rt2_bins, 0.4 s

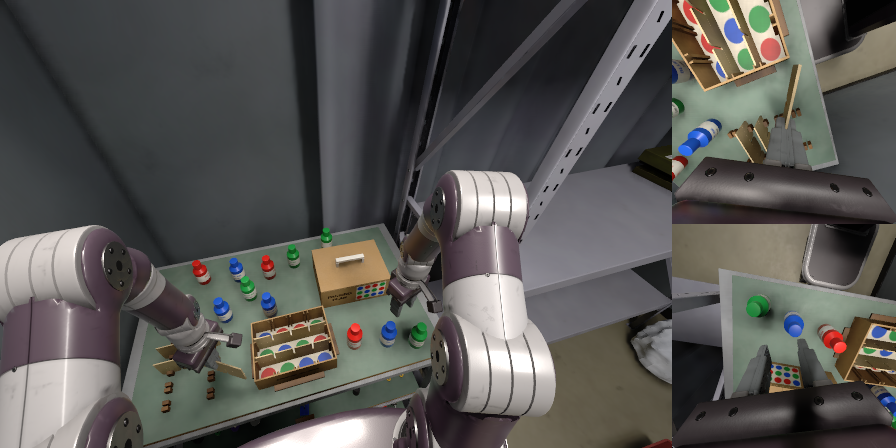R 366 -289 201, 0 -1 -100, -36 93 -1, 38. L 357 199 168, 0 0 -100, -87 49 0, 2. Base. Camera 22 -21 877, 70 -18 -69, -25 -97 0

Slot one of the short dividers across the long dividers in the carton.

0 128 128 128 128 128 128 153 137 80 128 129 128 70 255 128 128 128
